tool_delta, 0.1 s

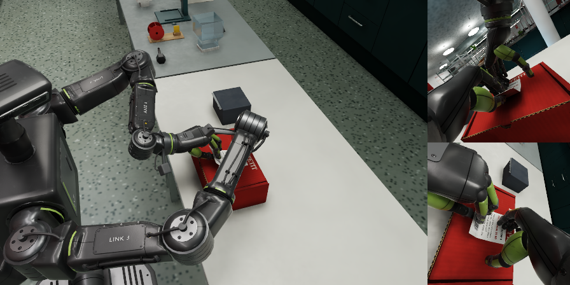R 75 757 701, -1 99 -12, 1 12 99, 70, tips 15 4 125, 21 89 125, 4 88 124, -12 90 122, -27 92 108. L 10 748 717, 56 81 18, -74 58 -33, 0, tips 15 -41 124, 24 -52 126, 6 -54 125, -10 -43 56, -22 -41 51. Base. Camera 866, 1 70 72, 100 -1 0

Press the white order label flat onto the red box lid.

R500499505502501500502t500500500i500500500m500504502r500500500l499500500 L500500500500500500501t500503500i500497500m500497500r500500500l501501501 B500500500
